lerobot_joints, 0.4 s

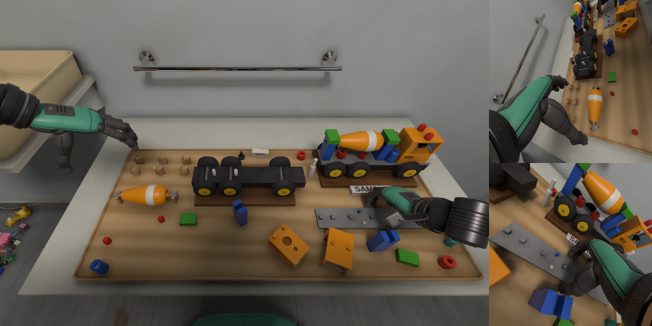R joints 39 92 -72 125 23 -35 71, 392 -343 768, 0 0 -100, 100 1 0, 64, tips 15 7 124, 24 86 126, 7 87 125, -10 40 66, -21 39 60. L joints 61 86 -57 112 108 -58 -39, 444 302 940, 0 1 -100, -53 85 1, 96, tips 15 19 120, 21 -112 120, 4 -113 121, -12 -113 118, -29 -110 98. Torso joints 243. Base. Head 0 43. Camera 136 0 1291, 64 0 -77, 0 -100 0
{"right_j1.pos": 39.3, "right_j2.pos": 91.7, "right_j3.pos": -71.8, "right_j4.pos": 124.9, "right_j5.pos": 23.3, "right_j6.pos": -35.3, "right_j7.pos": 70.9, "right_grip.pos": 67, "right_thumb_x.pos": 15.1, "right_thumb_y.pos": 7.2, "right_thumb_z.pos": 124.3, "right_index_x.pos": 23.6, "right_index_y.pos": 86.4, "right_index_z.pos": 125.7, "right_middle_x.pos": 6.7, "right_middle_y.pos": 86.9, "right_middle_z.pos": 125.1, "right_ring_x.pos": -9.9, "right_ring_y.pos": 40.2, "right_ring_z.pos": 66.2, "right_little_x.pos": -21.4, "right_little_y.pos": 39.5, "right_little_z.pos": 59.5, "left_j1.pos": 61.5, "left_j2.pos": 85.9, "left_j3.pos": -57.1, "left_j4.pos": 112.0, "left_j5.pos": 108.4, "left_j6.pos": -58.2, "left_j7.pos": -38.9, "left_grip.pos": 100, "left_thumb_x.pos": 15.2, "left_thumb_y.pos": 18.9, "left_thumb_z.pos": 119.6, "left_index_x.pos": 20.9, "left_index_y.pos": -111.9, "left_index_z.pos": 120.4, "left_middle_x.pos": 4.0, "left_middle_y.pos": -113.1, "left_middle_z.pos": 121.3, "left_ring_x.pos": -12.4, "left_ring_y.pos": -113.0, "left_ring_z.pos": 117.8, "left_little_x.pos": -28.6, "left_little_y.pos": -110.0, "left_little_z.pos": 97.8, "t1.pos": 243.5, "forward.pos": 0.0, "left.pos": 0.0, "turn_left.pos": 0.0, "pan.pos": 0.0, "tilt.pos": 43.0}

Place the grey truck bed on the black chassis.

{"right_j1.pos": 38.4, "right_j2.pos": 89.9, "right_j3.pos": -72.4, "right_j4.pos": 122.8, "right_j5.pos": 20.9, "right_j6.pos": -34.5, "right_j7.pos": 72.3, "right_grip.pos": 67, "right_thumb_x.pos": 15.1, "right_thumb_y.pos": 8.6, "right_thumb_z.pos": 124.3, "right_index_x.pos": 23.6, "right_index_y.pos": 85.8, "right_index_z.pos": 125.2, "right_middle_x.pos": 6.7, "right_middle_y.pos": 85.7, "right_middle_z.pos": 125.0, "right_ring_x.pos": -9.9, "right_ring_y.pos": 40.3, "right_ring_z.pos": 66.7, "right_little_x.pos": -20.9, "right_little_y.pos": 39.7, "right_little_z.pos": 59.6, "left_j1.pos": 61.5, "left_j2.pos": 85.5, "left_j3.pos": -57.1, "left_j4.pos": 111.8, "left_j5.pos": 108.2, "left_j6.pos": -58.4, "left_j7.pos": -38.7, "left_grip.pos": 100, "left_thumb_x.pos": 15.3, "left_thumb_y.pos": 19.1, "left_thumb_z.pos": 119.2, "left_index_x.pos": 20.9, "left_index_y.pos": -112.0, "left_index_z.pos": 120.3, "left_middle_x.pos": 4.0, "left_middle_y.pos": -112.3, "left_middle_z.pos": 121.8, "left_ring_x.pos": -12.4, "left_ring_y.pos": -112.6, "left_ring_z.pos": 118.3, "left_little_x.pos": -28.5, "left_little_y.pos": -110.5, "left_little_z.pos": 97.9, "t1.pos": 243.4, "forward.pos": 0.0, "left.pos": 0.1, "turn_left.pos": 0.0, "pan.pos": 0.1, "tilt.pos": 43.0}
